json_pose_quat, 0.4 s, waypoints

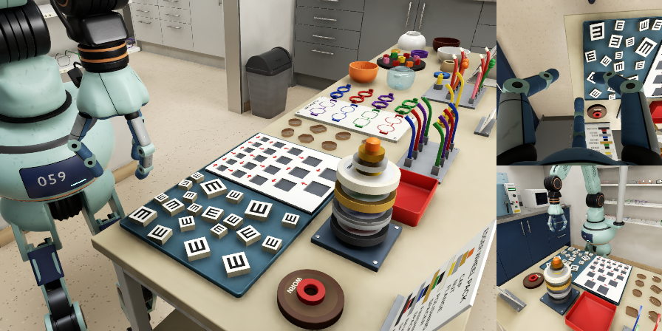R 387 70 186, 0 0 -100, 25 97 0, 56, tips 0 -43 147, 28 16 147, -28 16 147. Base. Camera 905 -59 485, -70 48 -52, 57 82 -2
{"arm": {"position": [0.387, 0.070, 0.186], "rotation": [0.001, -0.127, -0.992, 0.000], "gripper": 0.056, "thumb": [0.000, -0.043, 0.147], "index": [0.028, 0.016, 0.147], "middle": [-0.028, 0.016, 0.147]}, "base": [0.000, 0.000, 0.000]}

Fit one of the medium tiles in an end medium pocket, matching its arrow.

{"arm": {"position": [0.381, 0.086, 0.151], "rotation": [0.001, -0.172, -0.985, 0.001], "gripper": 0.041, "thumb": [0.000, -0.033, 0.147], "index": [0.024, 0.013, 0.146], "middle": [-0.024, 0.013, 0.146]}}
